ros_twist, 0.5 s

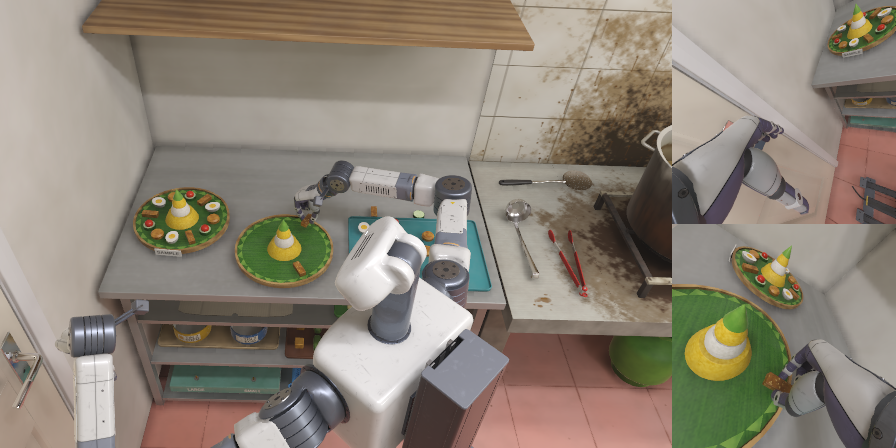R 643 -356 68, -1 0 -100, 96 28 -1, 8, tips 15 30 125, 16 60 125, 6 44 67, -10 41 59, -21 41 53. L 492 386 244, 0 0 -100, -100 0 0, 96, tips 15 12 123, 21 -106 124, 4 -106 125, -13 -107 122, -28 -104 102. Base. Camera -299 550 1268, 49 -54 -68, -72 -70 4

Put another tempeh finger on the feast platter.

right_twist: {linear: {x: 0.013, y: 0.012, z: -0.004}, angular: {x: 0.00, y: -0.01, z: -0.06}}
right_gripper: {position: 0.000}
right_thumb: {thumb_x: 0.000, thumb_y: 0.000, thumb_z: 0.000}
right_index: {index_x: 0.000, index_y: 0.000, index_z: 0.000}
right_middle: {middle_x: 0.000, middle_y: 0.000, middle_z: 0.000}
right_ring: {ring_x: 0.000, ring_y: 0.000, ring_z: 0.000}
right_little: {little_x: 0.000, little_y: 0.000, little_z: 0.000}
left_twist: {linear: {x: 0.000, y: 0.000, z: 0.000}, angular: {x: 0.00, y: 0.00, z: 0.00}}
left_gripper: {position: 0.096}
left_thumb: {thumb_x: 0.000, thumb_y: 0.000, thumb_z: 0.000}
left_index: {index_x: 0.000, index_y: 0.000, index_z: 0.000}
left_middle: {middle_x: 0.000, middle_y: 0.000, middle_z: 0.000}
left_ring: {ring_x: 0.000, ring_y: 0.000, ring_z: 0.000}
left_little: {little_x: 0.000, little_y: 0.000, little_z: 0.000}
cmd_vel: {linear: {x: 0.000, y: 0.000}, angular: {z: 0.000}}
